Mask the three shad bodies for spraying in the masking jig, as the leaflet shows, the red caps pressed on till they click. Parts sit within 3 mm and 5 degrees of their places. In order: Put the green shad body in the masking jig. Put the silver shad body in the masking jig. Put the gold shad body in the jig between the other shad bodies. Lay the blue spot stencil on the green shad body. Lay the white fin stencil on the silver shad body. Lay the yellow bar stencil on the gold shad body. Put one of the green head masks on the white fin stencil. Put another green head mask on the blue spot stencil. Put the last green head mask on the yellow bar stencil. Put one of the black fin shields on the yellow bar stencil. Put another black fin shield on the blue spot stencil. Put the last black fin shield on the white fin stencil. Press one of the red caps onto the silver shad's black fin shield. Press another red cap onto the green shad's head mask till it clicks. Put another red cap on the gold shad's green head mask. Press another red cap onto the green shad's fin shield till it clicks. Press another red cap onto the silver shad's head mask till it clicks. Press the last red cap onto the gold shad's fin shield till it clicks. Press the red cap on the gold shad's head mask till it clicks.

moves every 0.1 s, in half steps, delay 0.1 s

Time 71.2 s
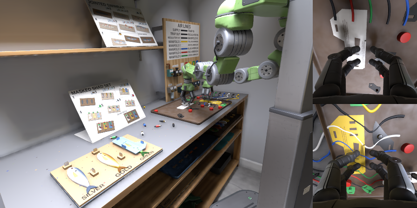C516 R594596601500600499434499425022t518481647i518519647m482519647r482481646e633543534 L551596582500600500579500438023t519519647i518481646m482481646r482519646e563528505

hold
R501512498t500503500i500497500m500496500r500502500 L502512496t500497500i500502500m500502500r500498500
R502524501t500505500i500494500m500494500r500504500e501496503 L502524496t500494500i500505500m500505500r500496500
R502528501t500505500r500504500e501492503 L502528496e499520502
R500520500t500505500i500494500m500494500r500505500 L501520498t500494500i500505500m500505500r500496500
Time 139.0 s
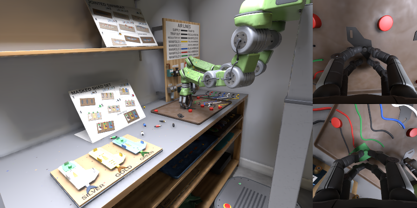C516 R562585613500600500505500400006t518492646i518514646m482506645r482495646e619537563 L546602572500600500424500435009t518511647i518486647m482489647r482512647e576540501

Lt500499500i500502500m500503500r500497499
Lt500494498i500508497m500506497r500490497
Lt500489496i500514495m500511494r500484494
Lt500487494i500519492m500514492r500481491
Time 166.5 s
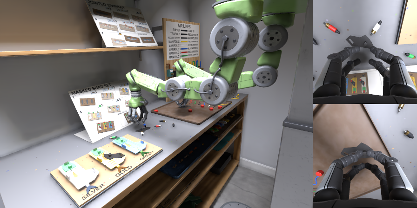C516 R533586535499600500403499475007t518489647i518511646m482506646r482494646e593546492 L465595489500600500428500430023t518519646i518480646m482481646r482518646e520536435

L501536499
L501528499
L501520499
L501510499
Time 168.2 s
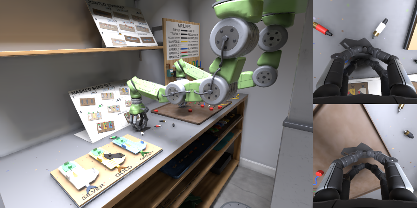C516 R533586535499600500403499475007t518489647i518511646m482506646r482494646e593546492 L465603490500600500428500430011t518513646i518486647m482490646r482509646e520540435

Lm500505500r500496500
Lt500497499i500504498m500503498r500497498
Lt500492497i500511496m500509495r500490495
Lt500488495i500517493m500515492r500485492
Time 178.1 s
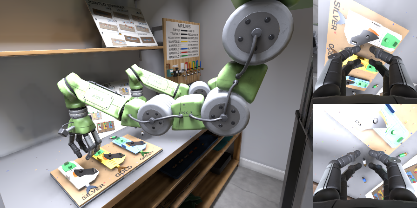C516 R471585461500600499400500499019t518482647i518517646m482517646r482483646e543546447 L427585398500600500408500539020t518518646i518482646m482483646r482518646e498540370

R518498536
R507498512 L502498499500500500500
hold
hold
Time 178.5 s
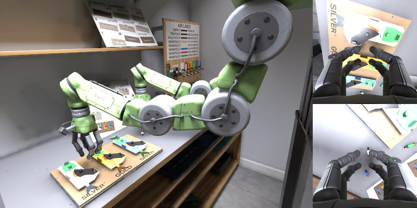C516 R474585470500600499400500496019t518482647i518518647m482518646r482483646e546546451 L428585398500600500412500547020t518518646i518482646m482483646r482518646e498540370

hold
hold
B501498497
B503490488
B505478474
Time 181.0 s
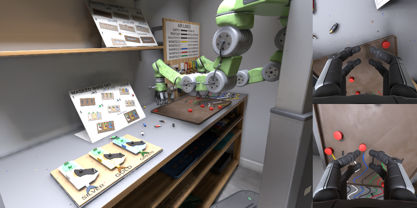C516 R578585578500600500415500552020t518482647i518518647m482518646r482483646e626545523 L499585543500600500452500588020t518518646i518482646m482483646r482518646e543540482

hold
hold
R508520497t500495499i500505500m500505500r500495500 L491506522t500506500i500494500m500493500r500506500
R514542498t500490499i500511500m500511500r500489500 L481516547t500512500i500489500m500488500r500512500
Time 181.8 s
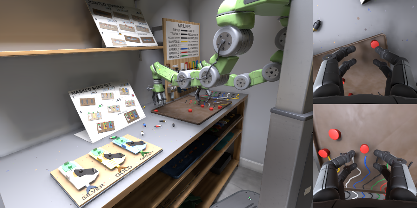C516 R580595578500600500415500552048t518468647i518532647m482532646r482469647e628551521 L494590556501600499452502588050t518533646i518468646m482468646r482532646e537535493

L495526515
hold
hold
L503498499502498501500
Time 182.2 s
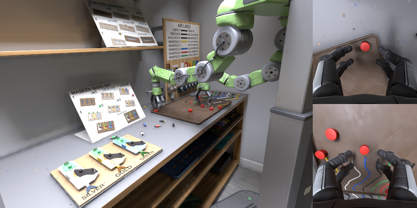C516 R580596578500600500415500552060t518462647i518538647m482538646r482462647e629552521 L492596561501600499452501588060t518538646i518462646m482462646r482538646e535533497

L503500499
hold
R501498498t500503500i500497500m500497500r500503500 Lt500497500i500503500m500503500r500497500
R501494498t500508500i500492500m500492500r500508500 L503492499t500492500i500508500m500508500r500492500
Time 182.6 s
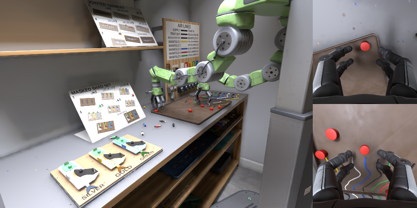C516 R580596579500600500415500552060t518462647i518538647m482538646r482462647e629552521 L492596561500600500452500587060t518538646i518462646m482462646r482538646e535534497

R503490499t500502500i500497500m500497500r500503500 L503490499t500488500i500512500m500512500r500488500
R503496499t500506499i500491499m500491499r500509499 L503496499t500489500i500512500m500512500r500488500
R503506499t500503500i500497500m500497500r500503500 L503506499500502500500t500497500i500505500m500505500r500495500
R503518499t500505500i500495500m500496500r500505500 L503516499t500499500
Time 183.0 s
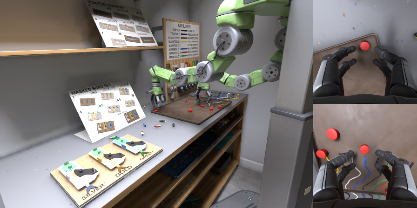C516 R580595579500600500415500552050t518466646i518533646m482533646r482467647e629552521 L492596561500600500452500588039t518527646i518472646m482472646r482528646e535534497

R502526501t500501500i500500501m500501500r500500501 L503524499i500501500m500501500r500499500
R503526499t500504499i500493499m500493499r500507499 L503526499t500494499i500507499m500507499r500493499
R503520499t500502500i500498500m500499500r500502500 L503520499t500499500i500502500m500501500r500498500
Rt500503500i500496499m500497500r500505499 Lt500498499i500504499m500503499r500496499
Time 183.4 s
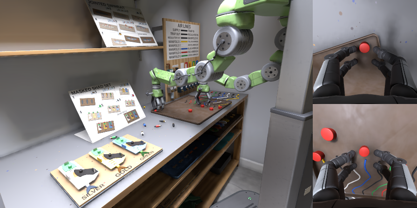C516 R580600579500600500415500552042t518471646i518529647m482529646r482471647e629553521 L492600562501600499452501588035t518525646i518475646m482475646r482525646e535534497

Rt500507499i500491498m500492499r500509498 Lt500501501i500499501m500498501r500501501
Rt500500501i500501501m500500501r500498501 L502498496m500499501
R502500496i500503501m500502501r500496501 Lt500500501
Rt500496501r500494501 Lr500501500
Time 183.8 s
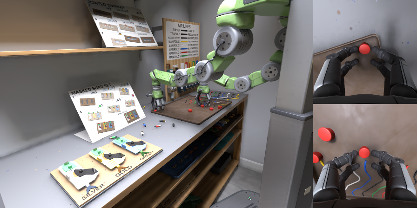C516 R580602579500600500415500552029t518476646i518522645m482523645r482479645e629554521 L492602562500600500452500588032t518524646i518477646m482476646r482523647e535535497

hold
Rm500501500
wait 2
R503500499t500506500i500494500m500494500r500505500 Lt500495500i500506500m500505500r500495500
R503502499t500512500i500489500m500489500r500511500 L503500499
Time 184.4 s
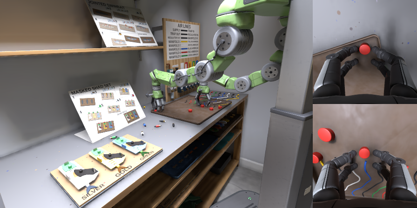C516 R580602579500600500415500552038t518473647i518527647m482527647r482473646e629554521 L492602562500600500452500588032t518524647i518476647m482476647r482524647e535535497

Ri500489500m500488500r500512500 Lt500495500i500506500m500505500r500495500
Rt500504499i500494499m500494499r500506499 Lt500499500i500501500m500505500r500495500
Rt500507497i500487495m500490496r500510496 Lt500498500i500503499m500502500r500499500
Rt500512494i500480491m500485493r500515493 Lt500493497i500511496m500508497r500492497
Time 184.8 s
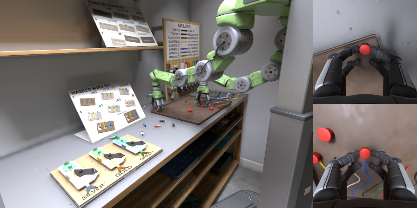C516 R580602579500600500415500552023t518480647i518520647m482516646r482483646e629554521 L492602562500600500452500588025t518520647i518480647m482482647r482518647e535535497

Rt500514494m500485493r500515493 Lt500488495i500518493m500514494r500486494
Rt500515495i500481493m500488496r500511496 Lt500485494i500522491m500518492r500482492
Ri500481493m500493498 Lr500487495
Rt500514495m500494498 Lt500486495i500521492m500508497
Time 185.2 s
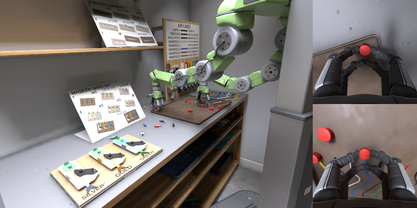C516 R580602579500600500415500552020t518482646i518518646m482506642r482494642e629554521 L492602562500600500452500588020t518518646i518482646m482494642r482506642e535535497

hold
hold
R501488498 L504484497
R501474498 L504468496500498500500
R498456499 L519446489500488500500
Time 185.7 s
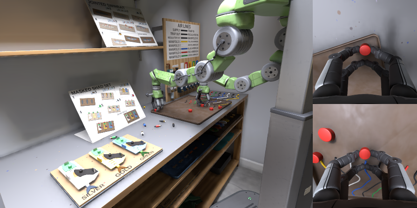C516 R580601579500600500415500552020t518482646i518518646m482506642r482494642e629554521 L492600562500600500452500588020t518518646i518482646m482494642r482506642e535535497

R491444504 L537434480500476500500
R468440520500498500500 L566440466500456500500
R448446532 L587456456498440499500
R442458536500498500500 L589472457496438498500
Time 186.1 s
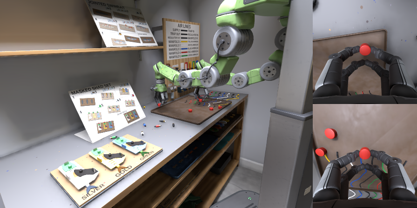C516 R575590581500600500414500551020t518482646i518518646m482506642r482494642e626549524 L502589557500600501434499575020t518518646i518482646m482494642r482506642e540537492

R452470530 L573478465496448498500
R471484517 L545488478496470498500
hold
L504500497499498497500
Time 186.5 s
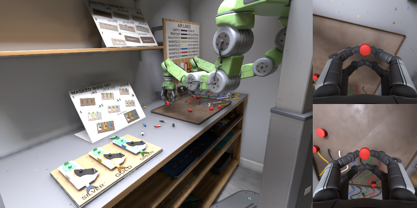C516 R567585587501600499414501551020t518482646i518518646m482506642r482494642e617539531 L514585551499600500414499552020t518518646i518482646m482494642r482506642e549539484

hold
R503498499
hold
hold
R503498499
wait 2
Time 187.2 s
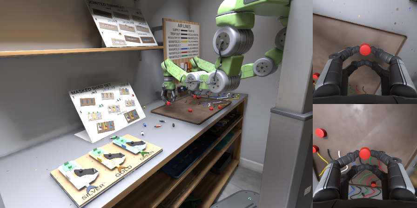C516 R567585587500600500414500551020t518482646i518518646m482506642r482494642e618539531 L514585551500600500414500552020t518518646i518482646m482494642r482506642e549538484

R503498499 B500502503
B499509511
B497519524
B495530537
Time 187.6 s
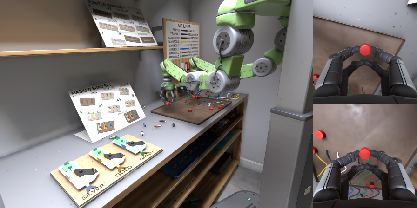C516 R563585585500600499413500549020t518482646i518518646m482506642r482494642e615539530 L511585548500600500413500550020t518518646i518482646m482494642r482506642e547538482

B494539550
B492547560
B490554568
B489559574
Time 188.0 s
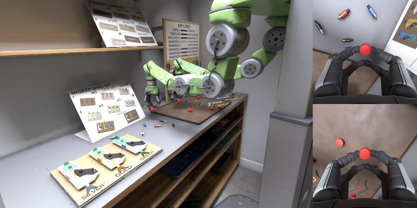C516 R528585563500600500407500535020t518482646i518518646m482506642r482494642e592539519 L481586519500600500407501536020t518518646i518482646m482494642r482506642e531538462

B488561578
B487562581
B487562580
B488561577
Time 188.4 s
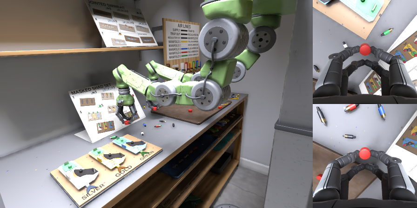C516 R483585521500600500401500514020t518482646i518518646m482506642r482494642e557539493 L448586468501600500401501514020t518518646i518482646m482494642r482506642e509538425

B490557571
B491550565
B493543555
B494534544
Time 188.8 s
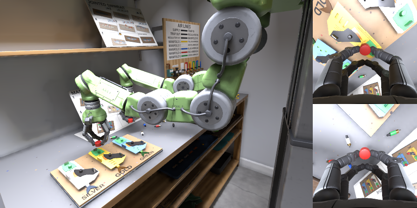C516 R452585476501600500400501494020t518482646i518518646m482506642r482494642e529539462 L429586416501600501400501494020t518518646i518482646m482494642r482506642e497538385

B496525532
L504496504498500501500 B498514519
hold
hold
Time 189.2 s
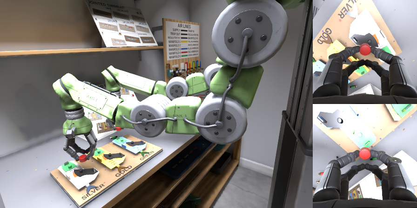C516 R443585456500600500401500486020t518482646i518518646m482506642r482494642e518539446 L424585395500600501401501486020t518518646i518482646m482494642r482506642e494538366

hold
hold
hold
R496504478500498500500 L526504484500480500500
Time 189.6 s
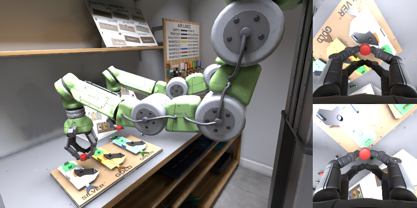C516 R444585458500600500401500486020t518482646i518518646m482506642r482494642e518539446 L425585397500600500401500486020t518518646i518482646m482494642r482506642e494538366

R492514464500496500500 L547512478500464500500
R494524472 L545526484500468500500
R499528487 L525532493500482500500
R501520497 L510524498
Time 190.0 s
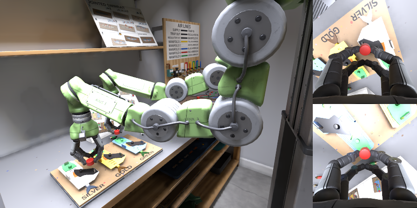C516 R442589453501600500401501484020t518482646i518518646m482506642r482494642e517540443 L431589393500600500405500468020t518518646i518482646m482494642r482506642e501541363

hold
L502500499
hold
hold
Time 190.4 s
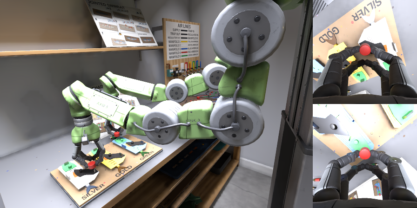C516 R442591452500600500401500484020t518482646i518518646m482506642r482494642e517541443 L432591393500600500406500467020t518518646i518482646m482494642r482506642e502543363

hold
R503488503500498500500 L502488504
R504482505 L503480507
R504494505 L503492505
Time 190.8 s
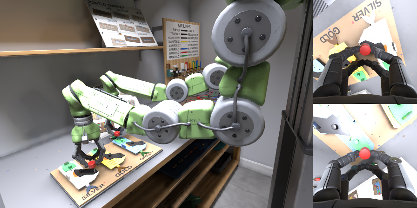C516 R442590453500600500401500483020t518482646i518518646m482506642r482494642e517541443 L432590393500600500406500467020t518518646i518482646m482494642r482506642e502542363

R503514503 L503514503
R503520501 L503522501
R503516501501500502500 L503518501
R503514501 L502512499
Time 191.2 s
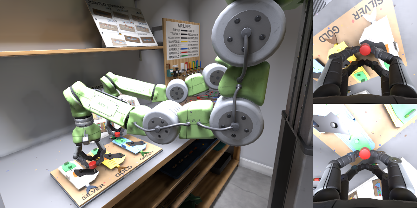C516 R442592453500600500401500483020t518482646i518518646m482506642r482494642e518541444 L432592394500600500406500467020t518518646i518482646m482494642r482506642e502543363

R504510500 L504510498
R502508499 L504510498
R504510498 L503510501
R503510501 L501510502
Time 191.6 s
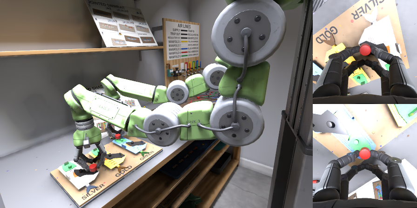C516 R442595453500600500401500483020t518482646i518518646m482506642r482494642e518542443 L432595394500600500406500467020t518518646i518483646m482494642r482506642e502544363

R503508501 L501508502
R503504501 L503504501
R503500501
hold
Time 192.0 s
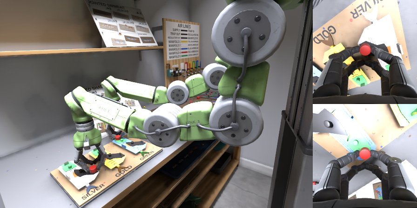C516 R442596453500600500401500483019t518483646i518518646m482506642r482494642e518543443 L432596394500600500406500467020t518518646i518483646m482494642r482506642e502545363

Lt500485494i500519493
Rt500515493i500479492m500492496r500508496 L503502501t500483493i500522491m500509495r500491495
R503506501t500517493i500477491m500490495r500510495 L503506501t500482492i500524490m500511494r500489494
R503510501i500476491 L503510501
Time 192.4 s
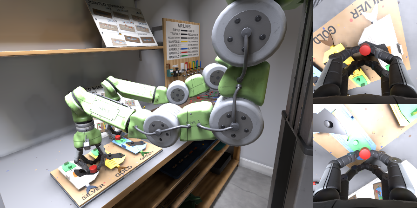C516 R442596453500600500401500483019t518483646i518518646m482506642r482494642e518543444 L432596394500600500406500467019t518518646i518482646m482494642r482506642e502545363

R503514501t500517493i500475490m500489494r500511495 L503514501t500481492i500526489m500512494r500488494
R503516501r500511494 L503516501i500527488m500513493r500487493
R503516501 L503516501t500480492i500528488m500514493r500486493
hold
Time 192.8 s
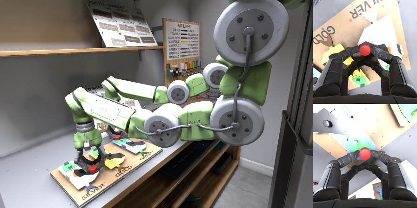C516 R442597453499600500401499483019t518483646i518518646m482505642r482494642e518543444 L432597394499600500406499467019t518517646i518483646m482495642r482506642e502545363

R503510501 L503510501
R503504501 L503504501
R503500501t500518492i500474489m500488494r500512494 L503498501
R504496500 L504494500
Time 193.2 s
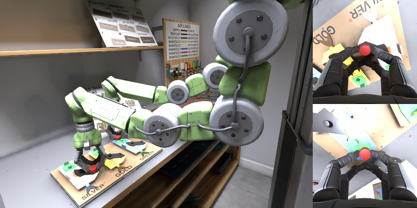C516 R442597453500600500401500483019t518483646i518518646m482505642r482494642e518543444 L432597394500600499406500467019t518517646i518482646m482495642r482505642e501545363

Lt500482492i500527488m500513494r500488494
Li500526488m500512494
R503496501 Lt500483493i500525489m500510495r500490495
Li500524490
Rt500513495i500481493m500491496r500508496 Lt500487495i500518493m500507497r500493497
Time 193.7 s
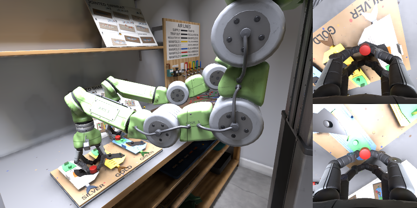C516 R442597453500600500401500483019t519483646i518518646m482505642r482494642e519543443 L432596394500600500406500467019t518518646i518482647m482495642r482506642e502545363

Rt500505498i500493498m500497499r500503499 Lt500496498i500506498m500503499r500497499
Rt500499500i500501500m500501500r500499500 Lt500501500i500499500m500499500r500501500
Rt500499500i500501500m500501500r500499500 Lt500501500i500499500m500499500
Rt500499500i500502500m500502500r500498500 Lt500501500i500498500m500498500r500502500
Rt500498500i500502500m500502500r500498500 Lt500501500i500498500m500498500r500502500
Rt500495500i500505500m500508501r500492501 L503498501t500505500i500495500m500492501r500508501
Rt500491500i500508500m500515503r500485503 Lt500509500i500493500m500485503r500515503
Rt500493500i500506500m500516503r500485503 Lm500484503r500515503
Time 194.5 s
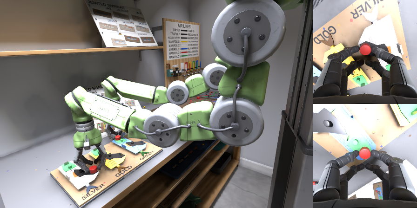C516 R442596453500600500401500483027t519479646i518522647m482509643r482490642e518543444 L432596394500600500406500467027t518522647i518479647m482491643r482510643e502545363

Rt500497500i500503500m500513503r500488503 Lt500503500m500487503r500512503
Rr500493502 Lt500499500r500507502
Rm500504501r500496501 Lm500496501r500504501
R504496498 L502496499
